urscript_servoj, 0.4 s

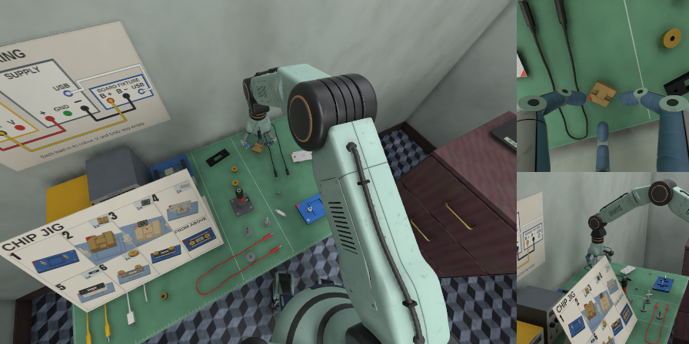R joints -27 52 68 -4 53 -44, 544 290 54, 0 0 -100, 28 96 0, 52, tips 0 -34 135, 29 17 136, -29 17 136. Torso joints 277. Base. Camera 38 219 709, 49 7 -87, 13 -99 0
servoj([-0.4707, 0.9089, 1.1852, -0.0709, 0.9300, -0.7748])
rq_move(161)
set_thumb([0.000, -0.034, 0.135])
set_index([0.029, 0.017, 0.136])
set_middle([-0.029, 0.017, 0.136])
set_torso([0.277])
set_base([0.000, 0.000, 0.0000])

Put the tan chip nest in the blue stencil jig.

servoj([-0.4686, 0.9624, 1.1599, -0.0717, 0.9027, -0.7948])
rq_move(162)
set_index([0.029, 0.017, 0.135])
set_middle([-0.029, 0.017, 0.135])
set_base([0.000, 0.000, 0.0001])
